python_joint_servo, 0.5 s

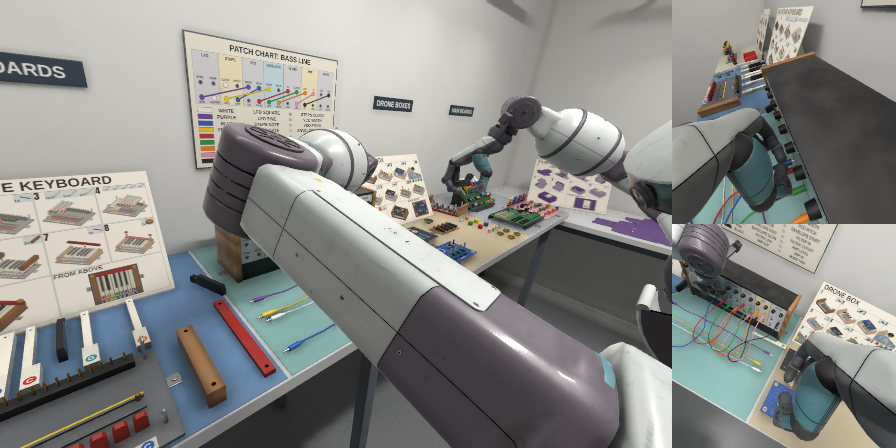R joints 149 79 -85 112 99 -88 36, 624 -400 237, -22 16 -96, 98 7 -21, 8, tips 24 38 133, 26 78 135, 9 54 92. L joints 142 12 -104 79 81 -103 160, 869 -20 96, 31 -13 -94, 1 -99 14, 0, tips 23 -47 133, 27 -68 136, 9 -55 79. Torso joints 280. Base. Camera 226 441 450, 70 -62 -36, -64 -76 7
right.servo_j([2.606, 1.372, -1.492, 1.949, 1.724, -1.532, 0.620])
right.gripper.move(0.008)
right.move_thumb(0.024, 0.038, 0.133)
right.move_index(0.026, 0.078, 0.135)
right.move_middle(0.009, 0.054, 0.092)
left.servo_j([2.481, 0.204, -1.814, 1.377, 1.414, -1.804, 2.796])
left.gripper.move(0.000)
left.move_thumb(0.023, -0.047, 0.133)
left.move_index(0.027, -0.068, 0.136)
left.move_middle(0.009, -0.055, 0.079)
torso.move(0.280)
base.move(0.000, 0.000, 0.000)

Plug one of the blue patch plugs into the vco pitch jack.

right.servo_j([2.605, 1.371, -1.493, 1.948, 1.723, -1.531, 0.619])
left.servo_j([2.477, 0.198, -1.814, 1.353, 1.410, -1.800, 2.782])
left.move_thumb(0.029, -0.073, 0.115)
left.move_index(0.033, -0.042, 0.116)
left.move_middle(0.009, -0.056, 0.079)
